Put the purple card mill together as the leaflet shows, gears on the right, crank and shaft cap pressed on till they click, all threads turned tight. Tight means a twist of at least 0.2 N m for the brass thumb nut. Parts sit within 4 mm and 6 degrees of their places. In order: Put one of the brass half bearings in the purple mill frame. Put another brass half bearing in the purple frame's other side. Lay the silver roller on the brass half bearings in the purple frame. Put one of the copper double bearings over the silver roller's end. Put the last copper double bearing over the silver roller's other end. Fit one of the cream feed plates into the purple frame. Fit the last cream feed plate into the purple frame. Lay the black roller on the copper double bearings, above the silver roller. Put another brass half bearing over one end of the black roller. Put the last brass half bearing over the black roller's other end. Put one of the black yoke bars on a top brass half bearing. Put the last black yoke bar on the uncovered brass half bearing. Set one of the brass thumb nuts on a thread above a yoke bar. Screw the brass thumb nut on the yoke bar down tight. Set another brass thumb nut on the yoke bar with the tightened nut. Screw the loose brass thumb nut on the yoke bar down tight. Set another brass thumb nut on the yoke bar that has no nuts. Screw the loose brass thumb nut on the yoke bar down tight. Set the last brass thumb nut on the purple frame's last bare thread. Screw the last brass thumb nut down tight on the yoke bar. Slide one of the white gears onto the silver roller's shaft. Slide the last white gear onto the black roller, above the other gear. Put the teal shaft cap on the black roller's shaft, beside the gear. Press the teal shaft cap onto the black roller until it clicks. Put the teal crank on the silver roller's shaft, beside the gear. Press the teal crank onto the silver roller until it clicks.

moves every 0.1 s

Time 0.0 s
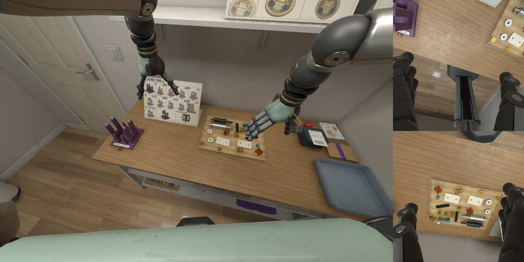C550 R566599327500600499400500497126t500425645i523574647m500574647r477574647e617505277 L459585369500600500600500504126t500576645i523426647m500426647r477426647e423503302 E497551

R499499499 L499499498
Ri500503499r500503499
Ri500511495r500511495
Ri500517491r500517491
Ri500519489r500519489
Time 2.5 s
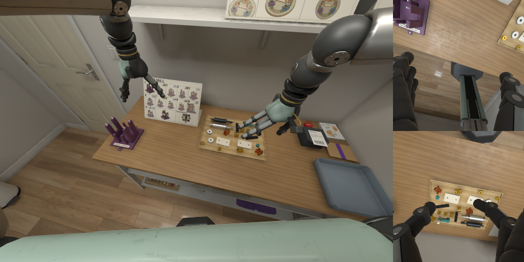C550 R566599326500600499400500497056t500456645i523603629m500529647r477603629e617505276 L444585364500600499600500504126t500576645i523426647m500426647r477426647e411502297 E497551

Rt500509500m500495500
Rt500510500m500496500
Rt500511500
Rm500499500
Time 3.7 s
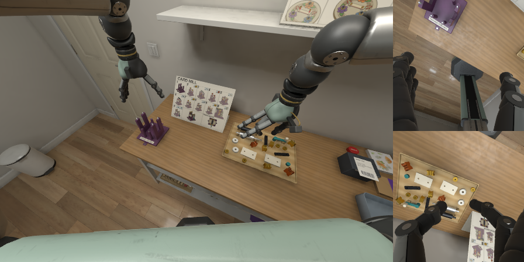C550 R565599327500600499400500497034t500473645i523602629m500525647r477602629e619505272 L443585364500600499600500504126t500576645i523426647m500426647r477426647e413502298 E497551

B525525573
Ri500501499r500501499 L500498497 B526526576
B526527576
B526526573
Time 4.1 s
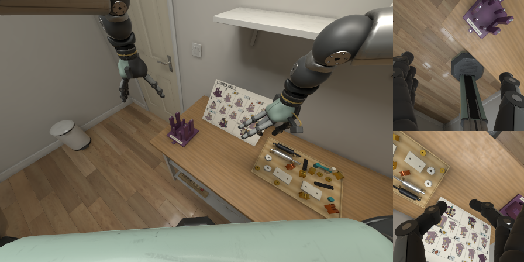C550 R566599326500600499400500497034t500473645i523602630m500525647r477602630e620505271 L444585364500600499600500504126t500576645i523426647m500426647r477426647e414502297 E497551

B524524569
B522521563
B519518554
B516515545
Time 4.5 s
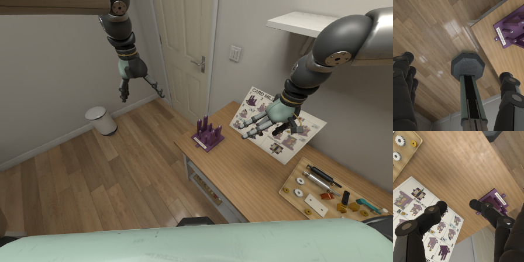C550 R566599326500600499400500497034t500473645i523602630m500525647r477602630e620505273 L444585364500600499600500504126t500576645i523426647m500426647r477426647e413502296 E497551

B512511534
B508507522
B504503510
hold
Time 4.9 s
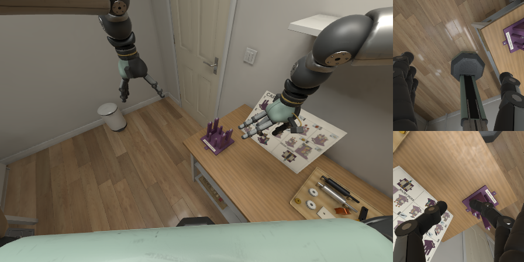C550 R566599326500600499400500497034t500473645i523602630m500525647r477602630e618505276 L444585364500600499600500504126t500576645i523426647m500426647r477426647e411502296 E497551

hold
hold
hold
hold
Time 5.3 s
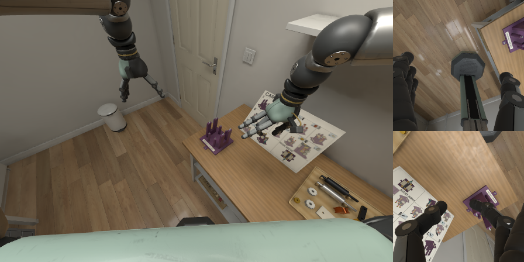C550 R566599327500600499400500497034t500473645i523602630m500525647r477602630e617505277 L444585364500600499600500504126t500576645i523426647m500426647r477426647e410502297 E497551

hold
hold
hold
hold
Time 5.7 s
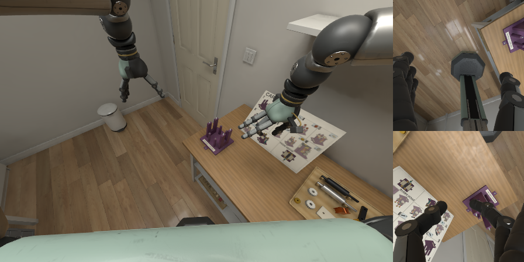C550 R566599326500600499400500497034t500473645i523602630m500525647r477602630e617505276 L444585364500600499600500504126t500576645i523426647m500426647r477426647e411502297 E497551

R500501498 L500501498
R499507499e498508503 L499508499e503510502
R499515499e498516502 L499516499e503518502
R499519499e498520502 L499520499e503522502
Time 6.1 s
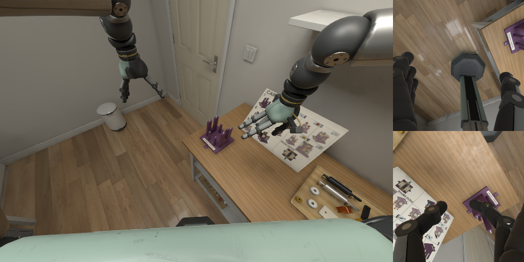C550 R566599327500600499400500497034t500473645i523602630m500525647r477602630e617504277 L444585365500600499600500504126t500576645i523426647m500426647r477426647e411501297 E497551

R499517499e498519502 L499517499e503520502
R500512499e498513502 L499511498e502514501
hold
R499499498
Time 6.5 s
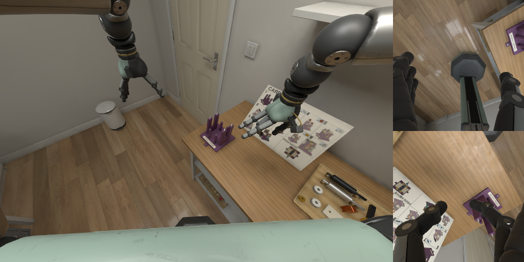C550 R566599327500600499400500497034t500473645i523602630m500525647r477602630e617505276 L444585364500600499600500504126t500576645i523426647m500426647r477426647e411502297 E497551

hold
hold
hold
L500500499 E495500
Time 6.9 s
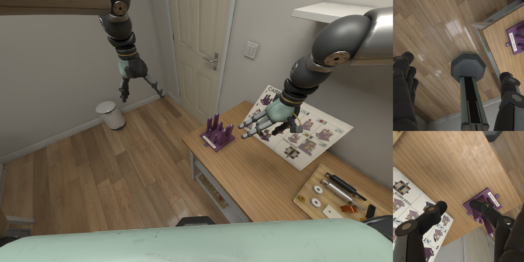C550 R566599327500600499400500497034t500473645i523602630m500525647r477602630e617505277 L444585364500600499600500504126t500576645i523426647m500426647r477426647e411502297 E497551

E475499
E444497
E410495
E384493
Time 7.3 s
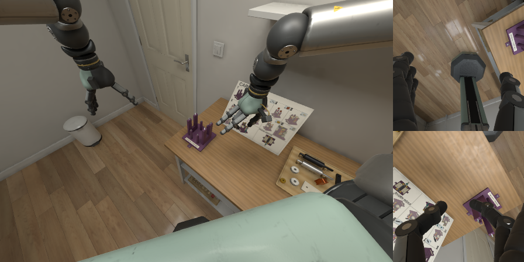C549 R539599341500600499404500471034t500473645i523602630m500525647r477602630e601505306 L412585346500600499596500529126t500576645i523426647m500426647r477426647e397502272 E482550

E370492
E373493
E391494
E422496
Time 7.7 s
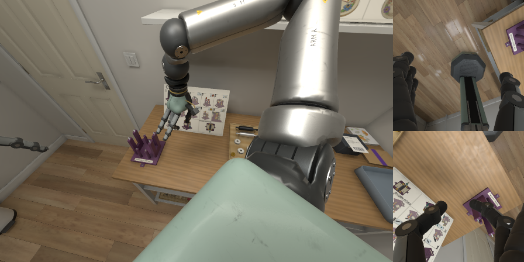C548 R479600347500600499432500427034t500473645i523602630m500525647r477602630e550506347 L366586287500600499568500574126t500576645i523426647m500426647r477426647e390503216 E452548

hold
hold
hold
hold
hold
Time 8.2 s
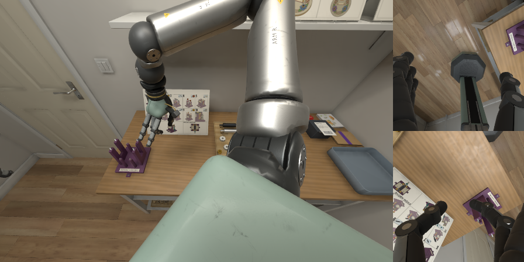C547 R467600344500600499440500420034t500473645i523602630m500525647r477602630e538506352 L361586273500600499560500580126t500576645i523426647m500426647r477426647e392503205 E446548

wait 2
R501499499
R502499500
R504499503501502500500
R506499507502503500500e501497498
R509500510502504499500e502495496
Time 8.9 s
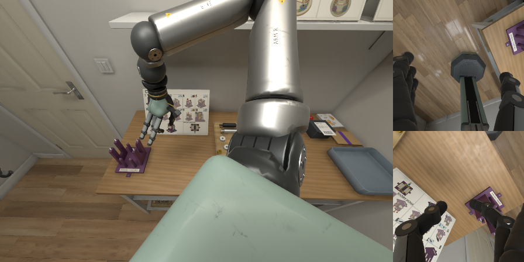C547 R469600346501600501438501422034t500473645i523602630m500525647r477602630e539506352 L361586273500600499560500580126t500576645i523426647m500426647r477426647e392503205 E446548

R511499513503505499500e504494495
R514499516504506499500e507494494
R517498519504508499500e510493494
R521498521504509499500e512493493
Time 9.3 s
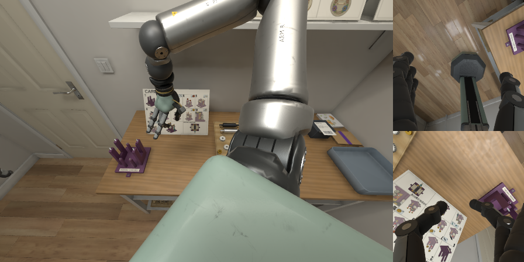C547 R474600353502600505431505428034t500473645i523602630m500525647r477602630e544503349 L361586273500600499560500580126t500576645i523426647m500426647r477426647e392503205 E446548

R524498523505510499500e513492491
R528499525505511499500e515492490
R531498526505512500500e517492489
R534498525505513500500e518493489
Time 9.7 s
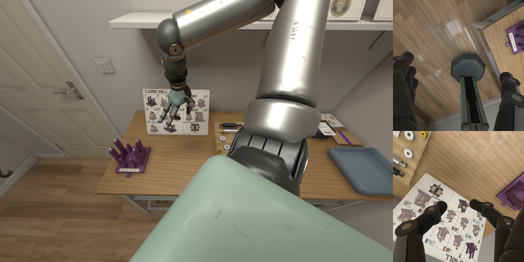C547 R486600365504599511420510441034t500473645i523602630m500525647r477602630e552500345 L361586273500600499560500580126t500576645i523426647m500426647r477426647e392503205 E446548

R537498524505514500500e518495488
R541499524504515500500e520496487
R544500522504515500500e521497486
R546501519504516500500e522499486
